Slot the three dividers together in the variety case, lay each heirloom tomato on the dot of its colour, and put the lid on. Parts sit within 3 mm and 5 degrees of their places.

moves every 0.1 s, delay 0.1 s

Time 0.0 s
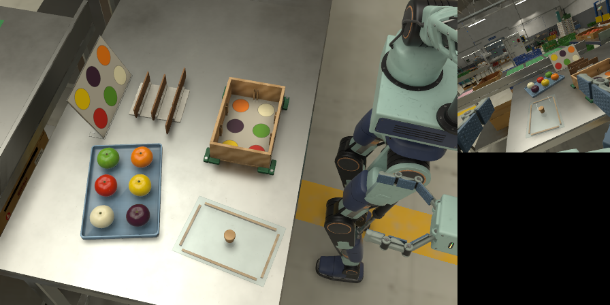C557 R568723369406507533534515593138e609651395

hold
R499500500
R497501500501500499500
R492503499502500498500
R486504499503500497500e496498501
R479506499504500496500e495497503
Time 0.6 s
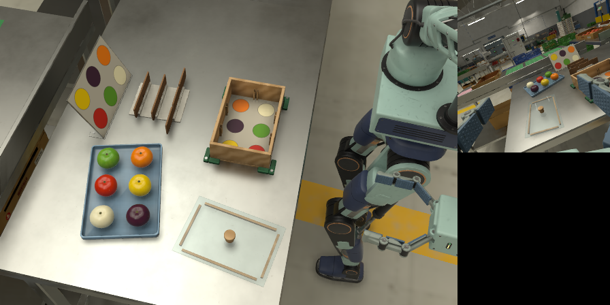C557 R567724369406507533534513593138e608651395

R474507499505500494500e492496504
R468508499507499492500e489495504
R463509499508498492500e487494505
R457510501509498491500e486494506
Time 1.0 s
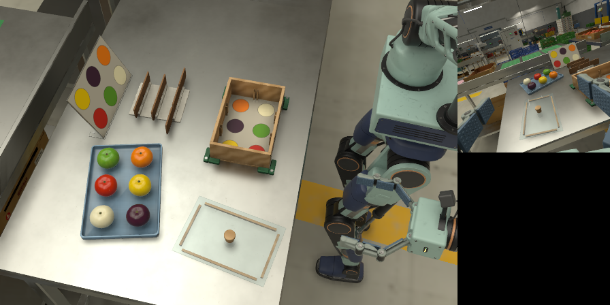C557 R553727368407513534534500594138e603649397

R453509502510497489500e485493508
R448509504511497488500e483491509
R443509506513495488500e482491510
R439508509514494487500e481490512
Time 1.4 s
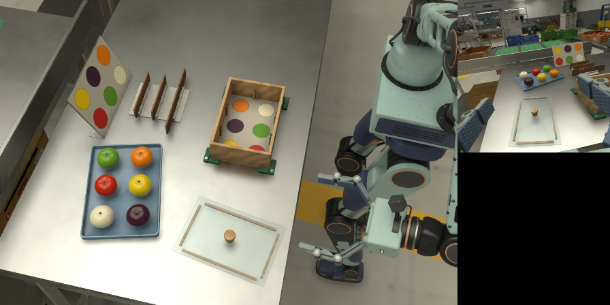C557 R535731370408521534531483594138e598647399

R437507514515493486500e480490514
R434505519515492486500e480489516
R433503524516490486500e480488518
R432501531518489485500e480487520
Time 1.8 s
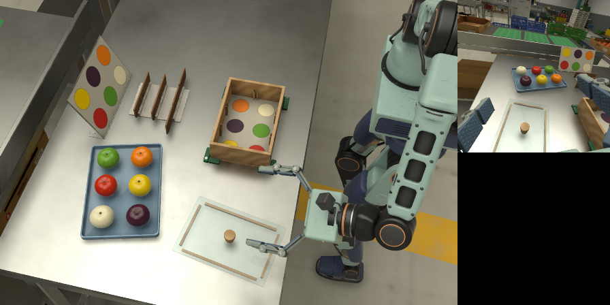C557 R507734375411532531516457589138e589643404

R433499537518487485500e481487521
R436498543518486485500e482487523
R439496549519485486500e482487524
R443494555520483486500e483487526
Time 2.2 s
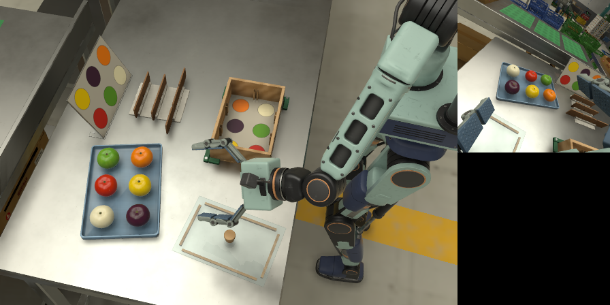C557 R478734391414543527489433573138e580638413

R449493559521481485500e485487527
R457491560521479486500e486487528
R464491560522476486500e487488528
R472492555523473487500e489489528
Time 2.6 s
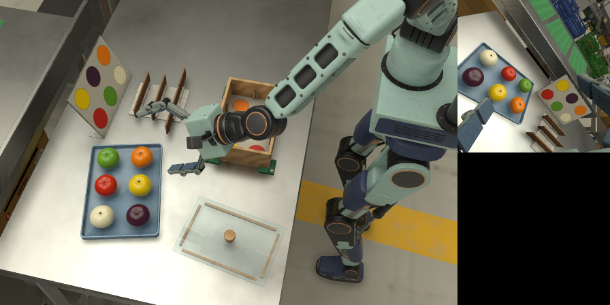C557 R454731419419556518452420536138e572632427

R481494545524468487500e490491527
R490498535526463487500
R499502526529458487500
R507507518530455488500
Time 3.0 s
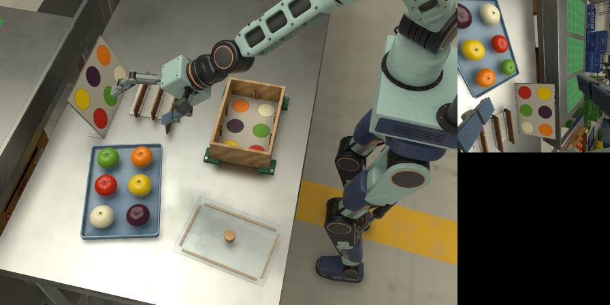C557 R447729437425566504434426484138e568629436

R514509512530453488500
R518510511529453488500
R521511513528454488500
R522510517527455489500
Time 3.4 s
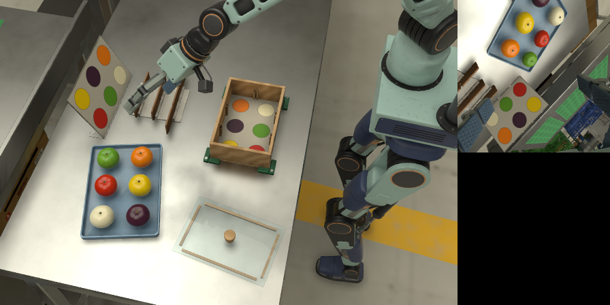C557 R452733443441580491459460418138e565627447

R521509521525456488500
R519507525525456487500e490503516
R515505528523457487500e487505517
R509501529521459487500e484508515
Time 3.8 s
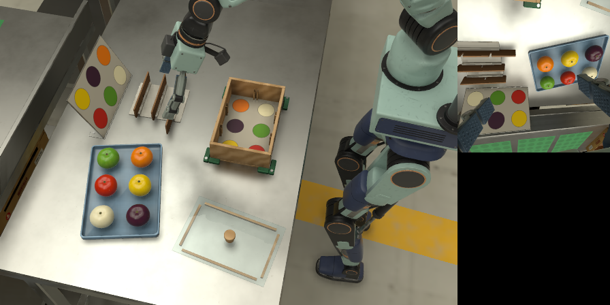C557 R462737454466594494528504404138e561627455

R504499527519462486500e481512514
R499498525516466486500e479514513
R496497523512470488500e479515512
R495496521509475489500e481515511
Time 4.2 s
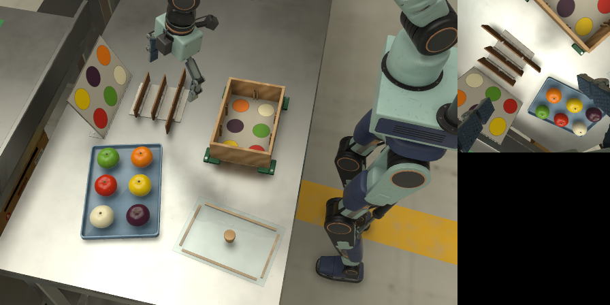C557 R463736466486599507577515437138e552633461

R495495519508480490500e484514511
R495494517506483492500e486513510
R496495516505486493500e488512509
R497495516504488494500e490510509
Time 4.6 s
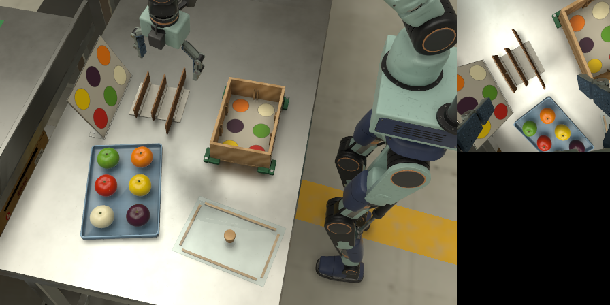C557 R461734473496599514592509462138e547637465

R497495515503490495500e491508508
R498496512503492495500e493507506
R499497509502494496500e494506505
R499498506501496498500e497504503
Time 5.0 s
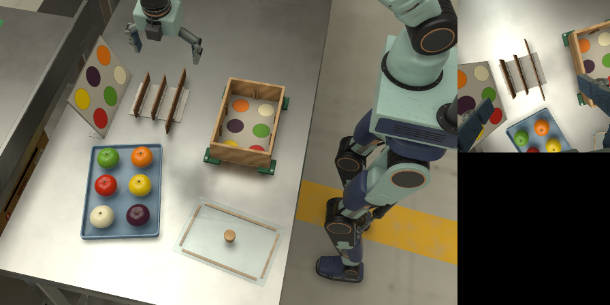C557 R460732480503598519598501478138e543642469

R499499504501498499500e499502502
hold
R500500500
hold
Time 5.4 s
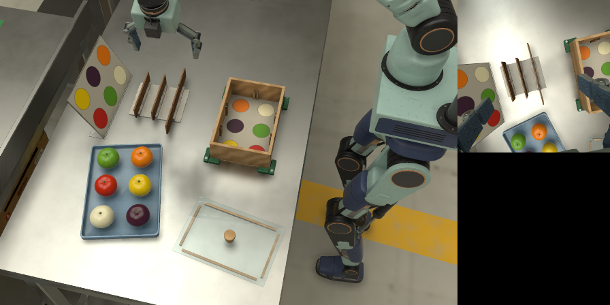C557 R460731481504598521598500481138e542642469

hold
R500509500500500500460
R500519500500500500460
R500527500500500500460
R500530500500500500460
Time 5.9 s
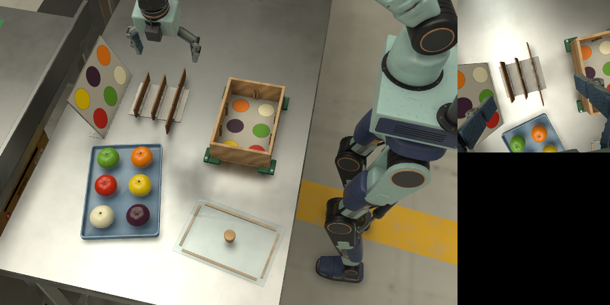C557 R460735481504598521598500481125e542643469

R500532500500500500460
R500532500500500500460
R500531500500500501460
R500530500500500501465
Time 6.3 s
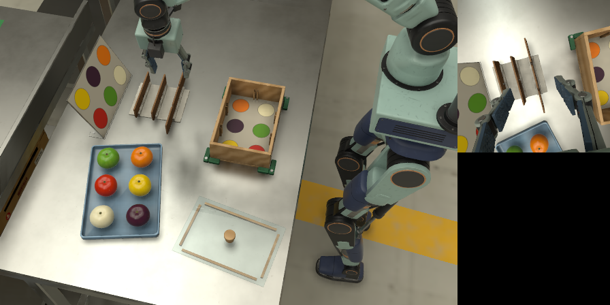C557 R460749481504598521598499481069e538648469

R501527500
R500521500
R500512500
hold
